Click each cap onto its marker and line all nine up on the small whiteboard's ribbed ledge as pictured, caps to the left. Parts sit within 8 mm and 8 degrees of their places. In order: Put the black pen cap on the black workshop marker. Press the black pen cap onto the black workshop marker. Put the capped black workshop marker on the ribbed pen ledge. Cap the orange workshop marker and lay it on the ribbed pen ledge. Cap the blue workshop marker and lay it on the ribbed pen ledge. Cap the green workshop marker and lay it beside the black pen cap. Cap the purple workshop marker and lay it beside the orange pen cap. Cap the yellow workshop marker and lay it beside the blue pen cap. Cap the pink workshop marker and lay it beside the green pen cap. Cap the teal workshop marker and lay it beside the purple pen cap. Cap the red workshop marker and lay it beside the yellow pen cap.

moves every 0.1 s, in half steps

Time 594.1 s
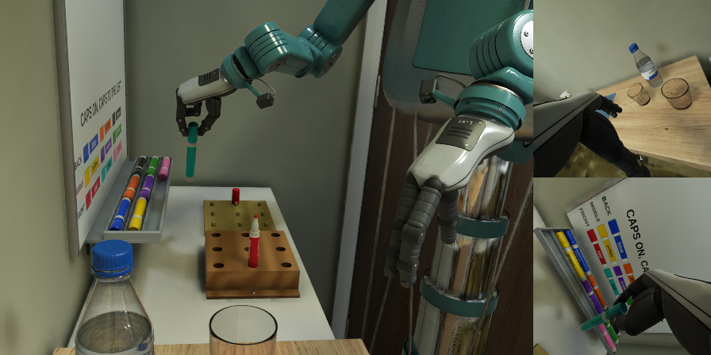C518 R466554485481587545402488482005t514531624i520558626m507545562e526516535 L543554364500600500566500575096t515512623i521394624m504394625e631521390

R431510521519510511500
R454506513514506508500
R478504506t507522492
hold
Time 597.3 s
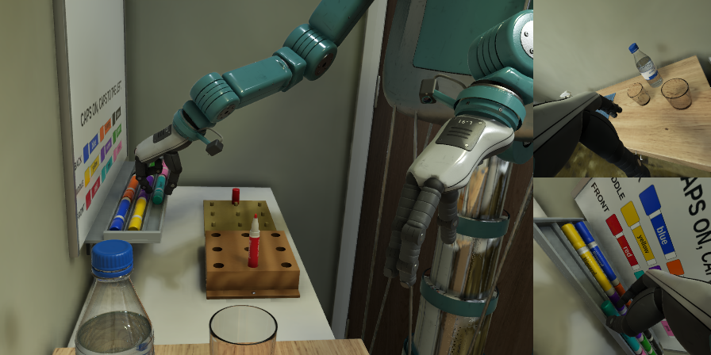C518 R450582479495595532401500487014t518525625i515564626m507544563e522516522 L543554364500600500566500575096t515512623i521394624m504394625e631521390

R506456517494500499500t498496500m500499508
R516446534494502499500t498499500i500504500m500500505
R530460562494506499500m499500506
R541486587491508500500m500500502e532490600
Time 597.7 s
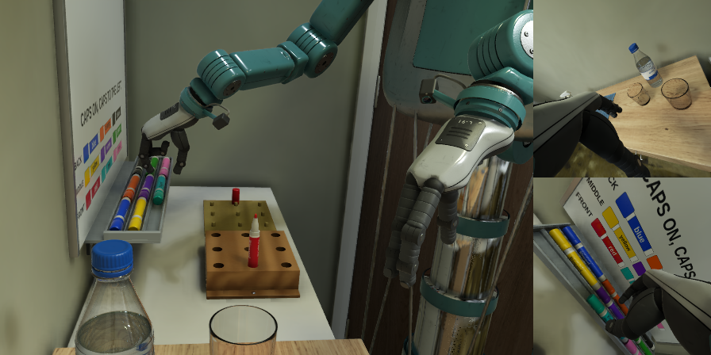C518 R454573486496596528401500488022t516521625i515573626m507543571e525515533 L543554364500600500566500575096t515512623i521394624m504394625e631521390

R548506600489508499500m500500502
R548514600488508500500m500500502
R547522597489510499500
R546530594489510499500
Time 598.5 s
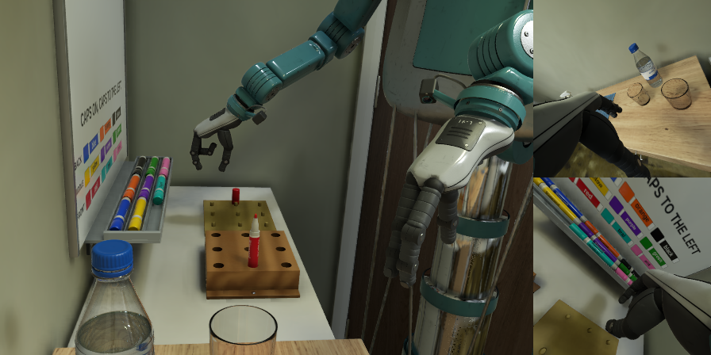C518 R473583525499599512400499501022t516521625i515573626m506543574e545506568 L543554364500600500566500575096t515512623i521394624m504394625e631521390

R543544592491510500500e546476537
R544544590489510499500
R541548587489508499500
R537550578490508501500
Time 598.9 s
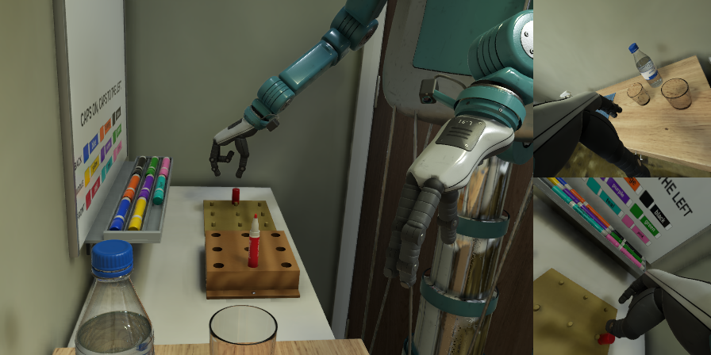C518 R481591542500600505400500507022t516521625i515573626m506543574e554501574 L543554364500600500566500575096t515512623i521394624m504394625e631521390

R526548556493506501500
R517538532496504500500
R507522513497502501500
hold
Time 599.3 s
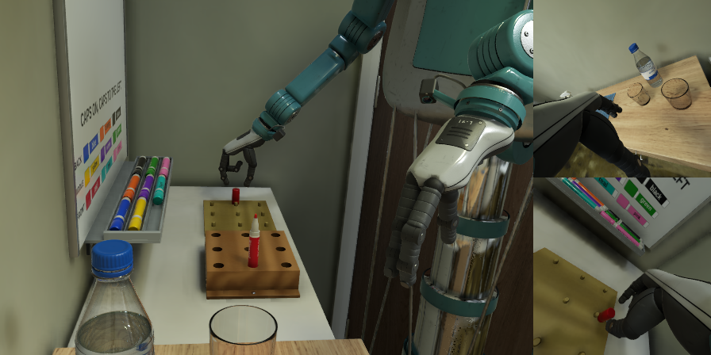C518 R486601552500600500401500511022t516521625i515573626m506543574e558503573 L543554364500600500566500575096t515512623i521394624m504394625e631521390

hold
hold
R499518497t499506500i500493500
R499534497
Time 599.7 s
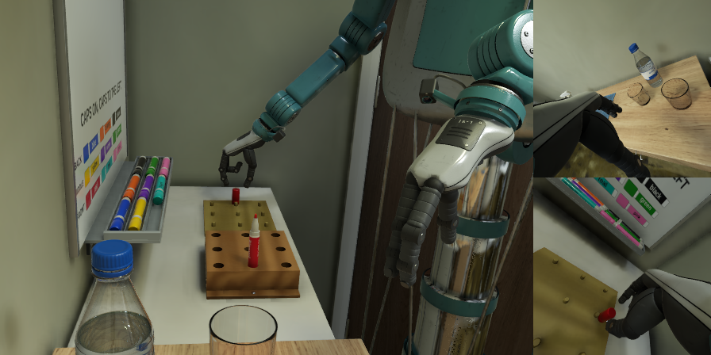C518 R485602552500600500401500511020t515522625i515572626m506543574e558504572 L543554364500600500566500575096t515512623i521394624m504394625e631521390

R501538498t500506500i500493500
R501530498t500505500i500493500
R500522500t500505500i500493500
R500512500t500505500i501492500
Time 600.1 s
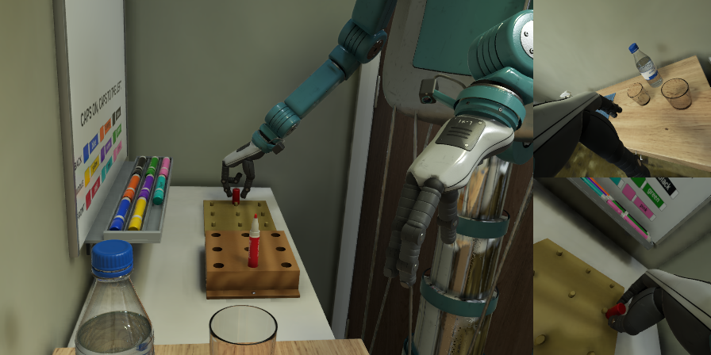C518 R486608552500600500401500511008t515529625i515562626m506543574e558509567 L543554364500600500566500575096t515512623i521394624m504394625e631521390

R500506500t500503500i501492500
Rt500505499i501494498
Rt501510497i502489496m500500497
R502496501t502515495i503486494
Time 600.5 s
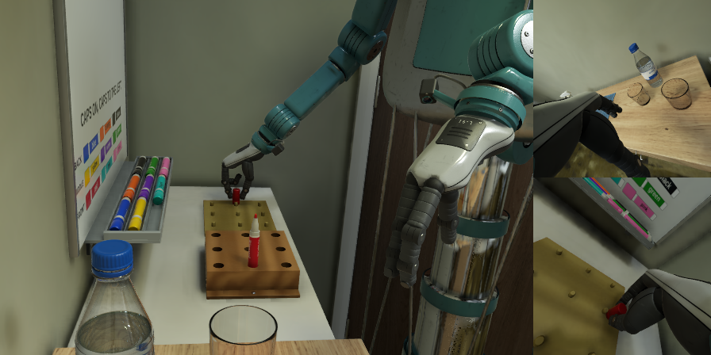C518 R485609552500600500401500511006t515530625i516560626m506543573e558509566 L543554364500600500566500575096t515512623i521394624m504394625e631521390

R500474500m500500497
R500448496t502513496i502487495m500500497
R503426483500498500500m500500497e502450547
R507416463500494500500m500500497
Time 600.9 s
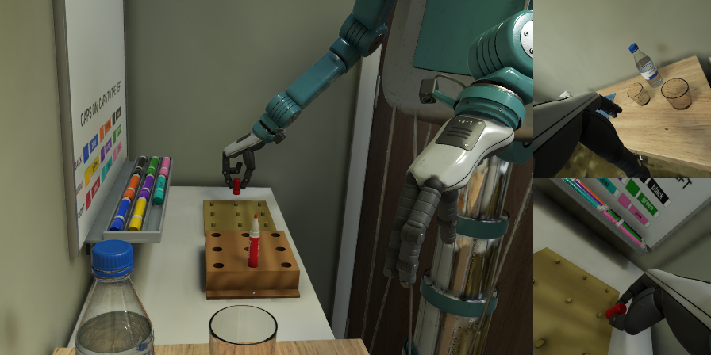C518 R486599550500600500401500510006t515531624i516559626m506543569e559503573 L543554364500600500566500575096t515512623i521394624m504394625e631521390

R508432431500490500500
R511454406500486500500m500500497
R513466393500484500500
R514468391500484500500
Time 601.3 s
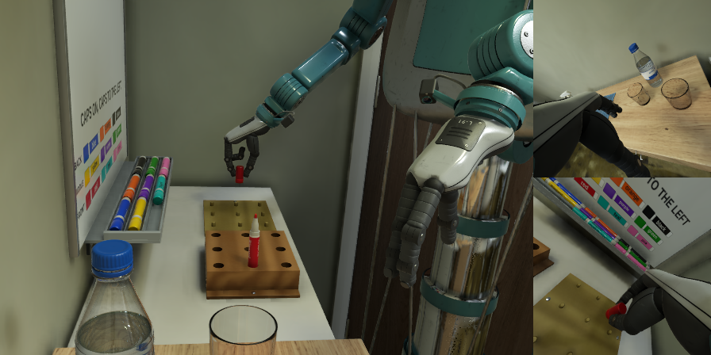C518 R488588533499600500400499501006t515531624i516559626m506543566e559501575 L543554364500600500566500575096t515512623i521394624m504394625e631521390

R516470392500484500500m500501497e484522480
R514470391500484500500
R513470393500484500500
R514468391500484500500
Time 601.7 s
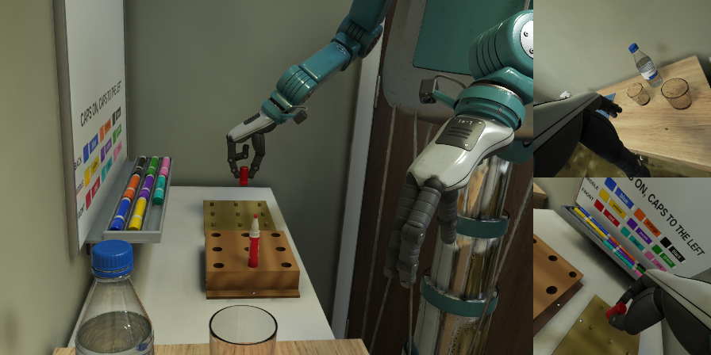C518 R491582510499600501401499490006t515531624i516559626m506544563e556507569 L543554364500600500566500575096t515512623i521394624m504394625e631521390

R514468391500482500500
R514468391498482499500
R514472391498484499500e475536445
R514476391500484500500e476536436
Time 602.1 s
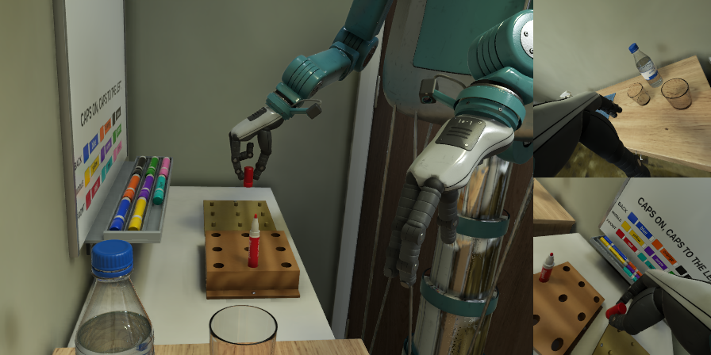C518 R494575488499600500402499478006t515531624i516559626m507544563e551515558 L543554364500600500566500575096t515512623i521394624m504394625e631521390

R514480391500484500500e478536428
R515486390497484501500e482536421
R514494391497484501500e484532418
R514498396500484500500e486524419
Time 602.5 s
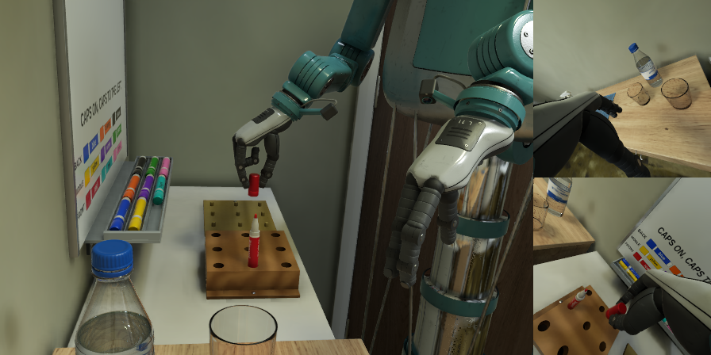C518 R497572468499600500405499468006t515531624i516559626m507544563e547522542 L543554364500600500566500575096t515512623i521394624m504394625e631521390

R510500416500488500500e488516434
R507500442500492500500
R504500472
hold
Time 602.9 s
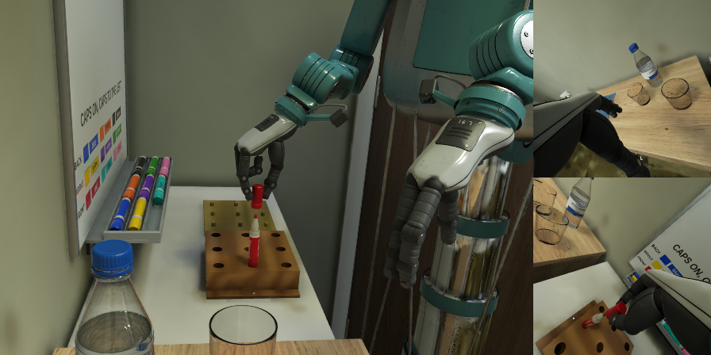C518 R499572452499600500408499461006t515531624i516559626m507544563e546524531 L543554364500600500566500575096t515512623i521394624m504394625e631521390

hold
hold
hold
R499518497t503517494i502484494
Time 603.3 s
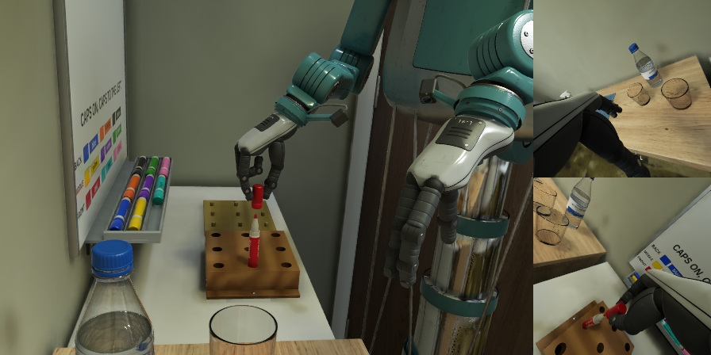C518 R499572452499600500408499461006t515531624i516559626m507544563e546524531 L543554364500600500566500575096t515512623i521394624m504394625e631521390

R499536493t504526490i504476489
R498548495t504529488i505472487
R499548497
R502540501i505471486m500501500
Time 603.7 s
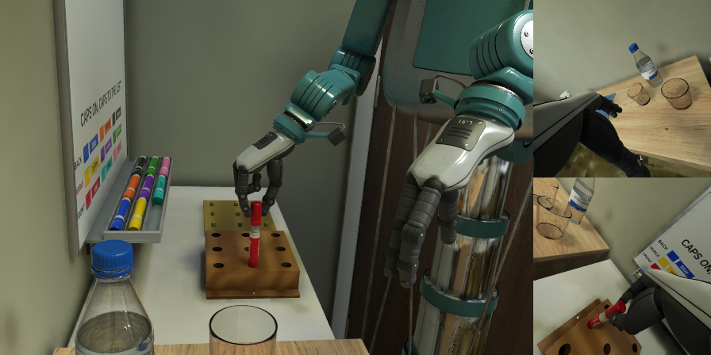C518 R499581451499600500408499461005t516532624i517559626m507544563e547525529 L543554364500600500566500575096t515512623i521394624m504394625e631521390

R503530504t503528488
R503524506
R504528509
R504528509
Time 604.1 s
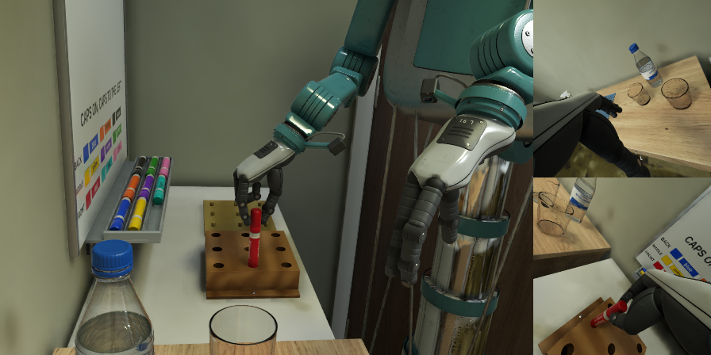C518 R499584451498600499408497461005t516533623i516559625m507545563e548525529 L543554364500600500566500575096t515512623i521394624m504394625e631521390

hold
hold
R503500504t502526490i505472487
R500474500t502525491i505473488
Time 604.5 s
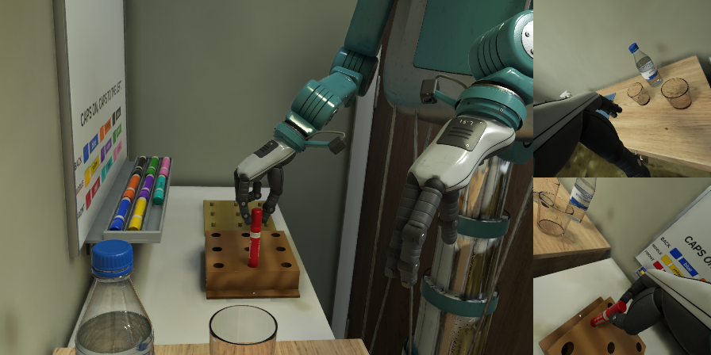C518 R499583451499600500408498461005t516532624i516559625m507545563e548525530 L543554364500600500566500575096t515512623i521394624m504394625e631521390

R497440496t502524491i505474489e485496506
R495408497t502524491i504476489
R486400501505502503500t502523492i504476490
R470406504512506507500i504477490
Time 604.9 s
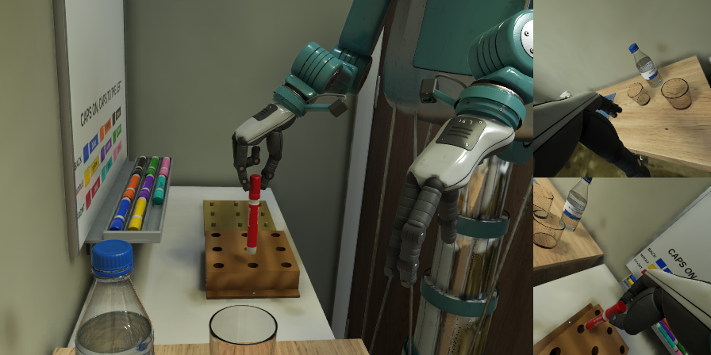C518 R497565451497600502408498462005t516532624i517559626m507545563e544524530 L543554364500600500566500575096t515512623i521394624m504394625e631521390

R450424504518512512500
R433444506522516514500t503522492
R424460506525518516500
R421470507525518516500t507521492
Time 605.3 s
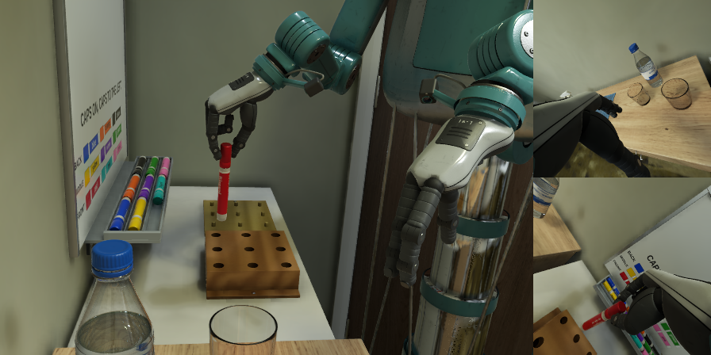C518 R483554453488597519404493472004t513533624i522559626m507545563e537523521 L543554364500600500566500575096t515512623i521394624m504394625e631521390

R420482508527518517500
R417492509527518517500
R418500507525518516500e456476455
R423506507522516514500t507521492
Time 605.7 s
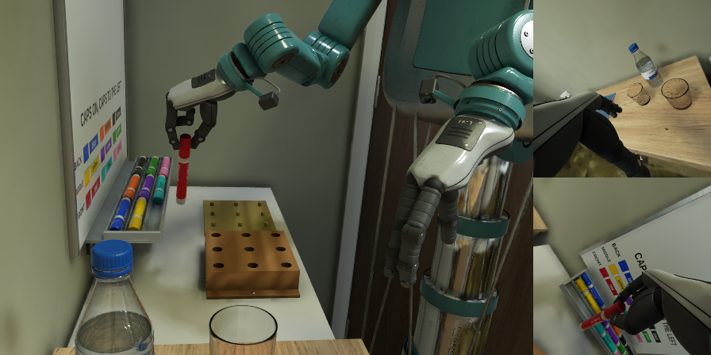C518 R465552455481590538402487483005t514533624i522559626m507545563e528519510 L543554364500600500566500575096t515512623i521394624m504394625e631521390

R440508506517512511500
R461506504511506509500t508522492
R480504503506504506500
hold
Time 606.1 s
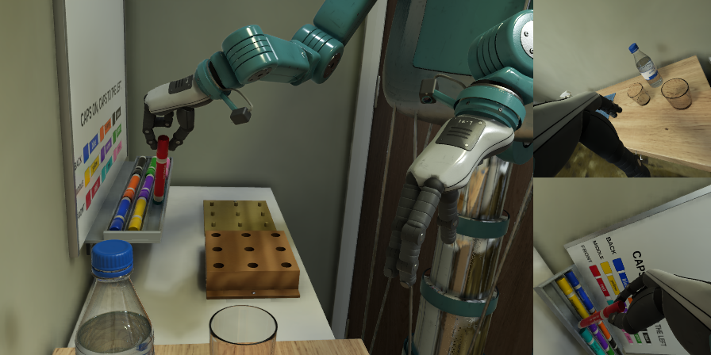C518 R458553456479586546402483486005t517532624i522559626m507545563e523516504 L543554364500600500566500575096t515512623i521394624m504394625e631521390

hold
hold
hold
hold
